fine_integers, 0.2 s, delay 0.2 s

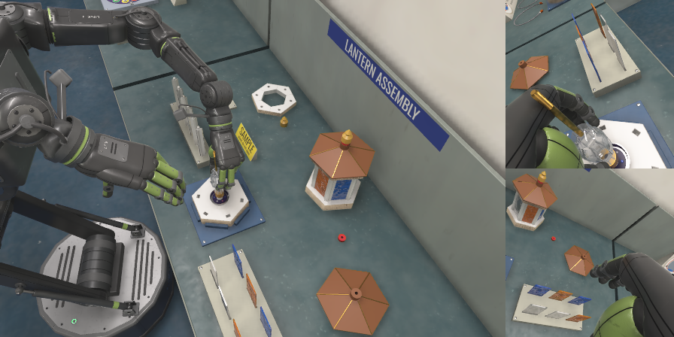R 400 -286 1201, 0 0 -100, 100 0 0, 96, tips 15 -12 123, 21 106 124, 4 106 125, -13 107 122, -28 104 102. L 511 -56 899, -22 -8 -97, -38 92 1, 40, tips 15 -18 125, 25 -73 126, 6 -73 125, -10 -42 57, -22 -41 52. Base. Camera 547 -664 1731, 6 60 -80, 100 -10 0
39969,-28603,120066,-22197,-22183,-6,9600,1493,-1203,12306,2112,10564,12424,394,10632,12533,-1255,10668,12163,-2816,10435,10223,51149,-5593,89876,5681,-28543,580,4000,1467,-1796,12479,2463,-7283,12556,599,-7310,12533,-1003,-4179,5687,-2204,-4099,5156,0,0,0

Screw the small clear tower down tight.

39925,-28548,120102,-22206,-22192,-4,9600,1492,-1201,12307,2112,10562,12425,393,10631,12533,-1256,10666,12164,-2816,10434,10224,51092,-5555,89876,11828,-26533,1481,4143,1466,-1809,12479,2361,-7487,12580,600,-7467,12533,-1005,-4019,6188,-2100,-3946,5613,-6,12,3
